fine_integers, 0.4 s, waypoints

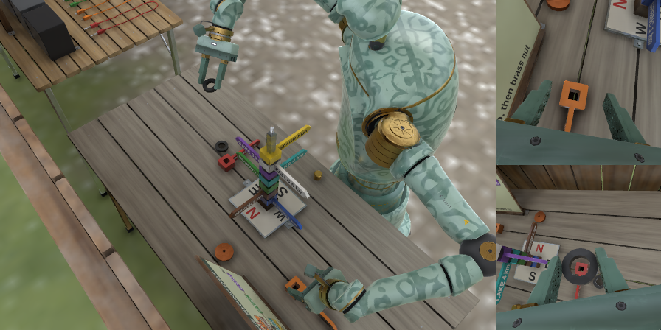R 566 -14 1044, 26 59 -77, 87 -48 -8, 44. L 319 485 801, 42 -49 -77, -75 -66 0, 67. Base. Camera 457 874 1871, 0 -58 -81, -100 1 -1
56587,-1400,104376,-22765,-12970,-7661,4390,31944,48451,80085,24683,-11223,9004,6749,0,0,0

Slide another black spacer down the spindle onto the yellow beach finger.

48195,9344,112014,-19332,-16143,-7237,3401,31965,48465,80068,24684,-11225,9007,6749,4,-8,0
